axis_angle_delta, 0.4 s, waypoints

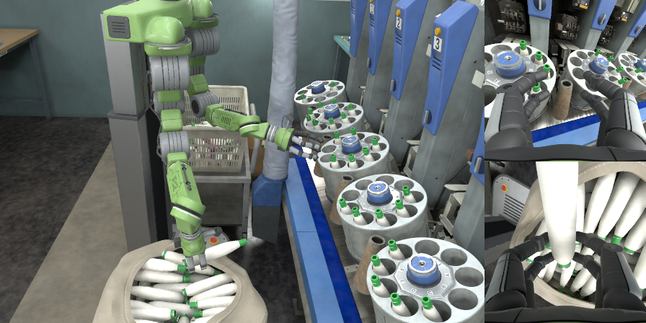R 209 -438 674, -2 26 -97, 46 -85 -24, 31, tips 19 -27 146, 18 20 146, -18 18 143, -18 -25 145. L 558 -75 922, 97 -17 -15, -15 -98 15, 54, tips 18 35 147, 18 -35 147, -18 -35 147, -18 35 147. Base. Camera 464 -1323 1566, -12 86 -50, 99 15 3

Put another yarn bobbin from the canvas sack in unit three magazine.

right position: 6.8 2.8 0.8; rotation: 0.49 -0.68 0.54 17.3; gripper: 1.7; thumb: 0.0 1.7 -0.5; index: 0.0 -2.5 -1.1; middle: 0.0 -1.9 -0.7; ring: 0.0 2.3 -0.8
left position: -4.2 -4.3 -2.6; rotation: -0.57 0.50 -0.65 12.9; gripper: 5.4; thumb: 0.0 0.0 0.0; index: 0.0 0.0 0.0; middle: 0.0 0.0 0.0; ring: 0.0 0.0 0.0
base: 0.0 0.0 0.0
